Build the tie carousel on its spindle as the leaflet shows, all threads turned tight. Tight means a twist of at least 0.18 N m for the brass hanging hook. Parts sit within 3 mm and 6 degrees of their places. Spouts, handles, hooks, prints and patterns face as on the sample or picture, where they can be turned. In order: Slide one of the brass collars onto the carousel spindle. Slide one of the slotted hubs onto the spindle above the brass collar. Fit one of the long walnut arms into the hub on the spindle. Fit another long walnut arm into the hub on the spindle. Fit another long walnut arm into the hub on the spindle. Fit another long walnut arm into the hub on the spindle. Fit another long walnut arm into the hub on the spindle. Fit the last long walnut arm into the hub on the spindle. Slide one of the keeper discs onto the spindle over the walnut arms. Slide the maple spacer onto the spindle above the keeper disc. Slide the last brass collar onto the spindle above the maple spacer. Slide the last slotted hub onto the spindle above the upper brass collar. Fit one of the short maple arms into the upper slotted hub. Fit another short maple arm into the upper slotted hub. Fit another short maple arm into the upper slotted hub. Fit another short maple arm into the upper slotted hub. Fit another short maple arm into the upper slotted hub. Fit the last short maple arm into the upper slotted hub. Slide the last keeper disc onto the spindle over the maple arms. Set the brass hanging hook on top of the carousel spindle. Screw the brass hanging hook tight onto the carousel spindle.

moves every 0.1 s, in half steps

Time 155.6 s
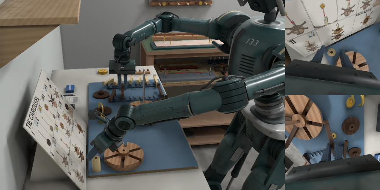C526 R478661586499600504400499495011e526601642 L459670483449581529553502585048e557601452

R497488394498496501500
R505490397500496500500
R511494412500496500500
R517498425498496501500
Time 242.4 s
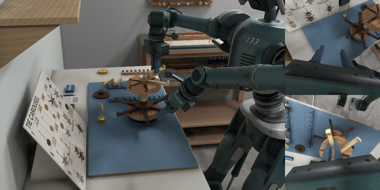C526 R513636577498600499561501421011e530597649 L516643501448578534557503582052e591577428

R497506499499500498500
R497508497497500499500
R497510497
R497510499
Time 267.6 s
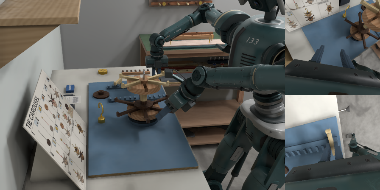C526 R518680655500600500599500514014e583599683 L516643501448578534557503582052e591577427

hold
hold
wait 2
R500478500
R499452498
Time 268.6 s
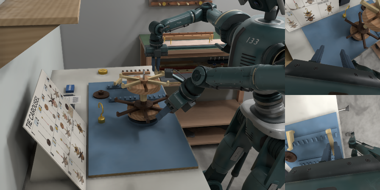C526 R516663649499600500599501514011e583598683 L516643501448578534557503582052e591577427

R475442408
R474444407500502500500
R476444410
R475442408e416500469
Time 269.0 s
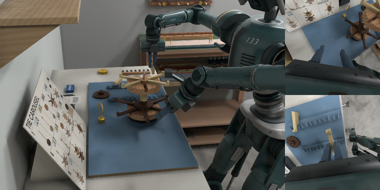C526 R511650630499600500599500513011e568601679 L516643501448578534557503582052e591577427

R475442408e416492463 Le501506497
R475446408
R474448411
R474448407
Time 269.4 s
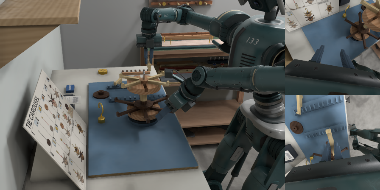C526 R506638610500600500599500513011e549599670 L516643501448578534557503582052e591578427

R473454405
R473464405
R476484412
R481504423499502503500
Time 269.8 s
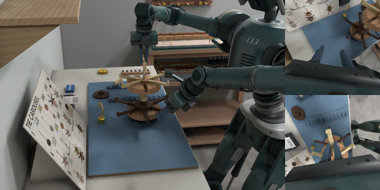C526 R501631590500600500599500513011e534596655 L516643501448578534557503582052e591578427

R489524450
R495532478498500501500
R498524495
hold
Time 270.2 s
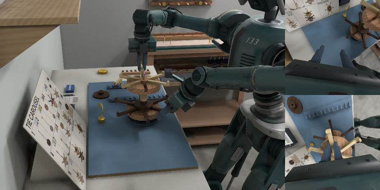C526 R499636583499600499599501512011e530598650 L516643501448578534557503582052e591578427

R500502500
hold
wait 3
R502502499
R501504497
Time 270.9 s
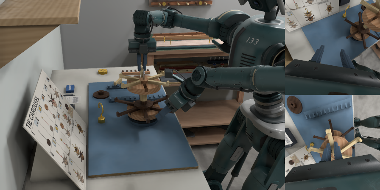C526 R499636583499600499599501512011e530598650 L516643501448578534557503582052e591578427

R501508497
R501510497
R501510497
R501510497
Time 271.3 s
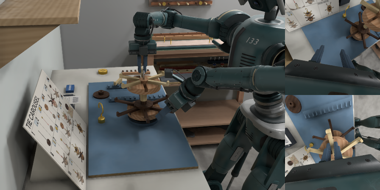C526 R499638583499600500599501512011e530599650 L516643501448578534557503582052e591578427

R501510497
R499510498
R500512500500498500500
R498512501500496500500
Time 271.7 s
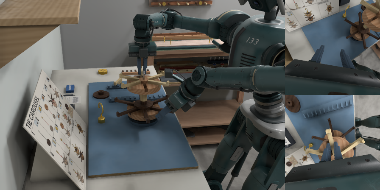C526 R499640582499600499599501513011e530600650 L516643501448578534557503582052e591578427

R498510501
R498508501
R500506500500498500510
R500504500500498500509
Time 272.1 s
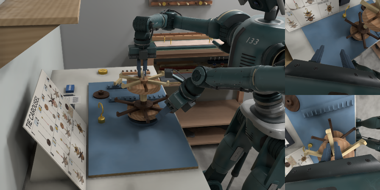C526 R499642582499600499599501514012e530600650 L516643501448578534557503582052e591578427

hold
hold
hold
hold
R500476500
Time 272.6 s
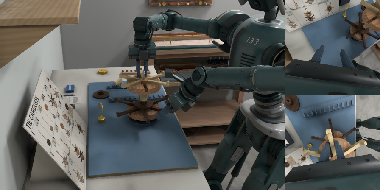C526 R499642582499600500599501515020e530600650 L516643501448578534557503582052e591578427

R499456503500498500497
R491456515500486500500
R484468529500472500500
R479482538500464500500
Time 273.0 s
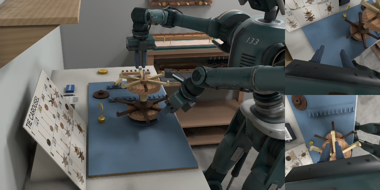C526 R498634585499600499597501525017e531598651 L516643501448578534557503582052e591578427

R480492539500460500500
R480498539500460500500e515494520
R482502539502462499500
R483506536500462500500
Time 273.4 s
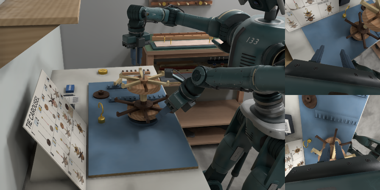C526 R493633595500600499584501555017e534597655 L516643501448578534557503582052e591578427

R483512536500460500500
R483514536500460500500
R486516537500460500500
R485516535500462500500
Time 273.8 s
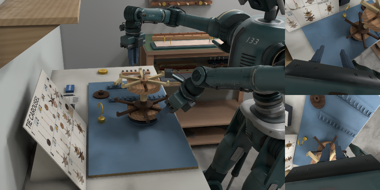C526 R490636602500600499564501577017e537598658 L516643501448578534557503582052e591578427

R486518537501462502500
R486520537501460502500
R486520537500460500500
R485520535500462500500
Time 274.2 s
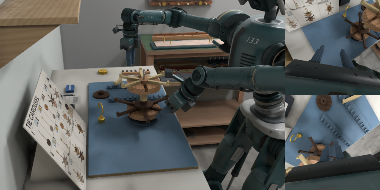C526 R486640610499600499540501592017e540600661 L516643501448578534557503582052e591578427

R485522535500462500500
R487522534500460500500
R487522534500460500500
R488522536500460500500
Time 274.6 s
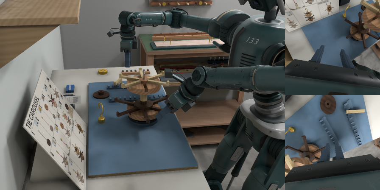C526 R484645617500600499515501599017e542601664 L516643501448578534557503582052e591578427

R488524536500460500500
R485524535501460502500
R485524535501462502500
R488524536500462500500
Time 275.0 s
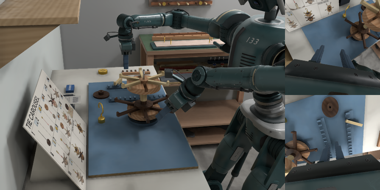C526 R480650625499600499483501599017e544603665 L516643501448578534557503582052e591578427

R487524534500460500500
R487524534500460500500
R487524534500460500500
R488524536500460500500
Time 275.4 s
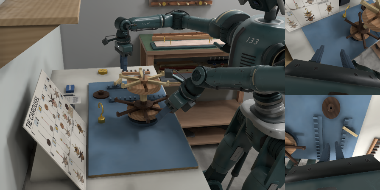C526 R477656633500600499455501589017e545604666 L516643501448578534557503582052e591578427

R487524534500462500500
R487524534500462500500
R487524534500462500500
R486524537501460502500
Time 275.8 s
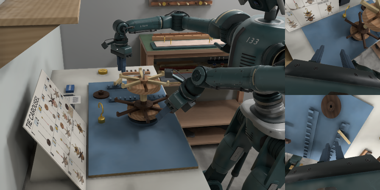C526 R475660639500600499434501576017e545605666 L516643501448578534557503582052e591578427

R485524535501460502500
R487524534500460500500
R487524534500460500500e497498497
R487526534500462500500
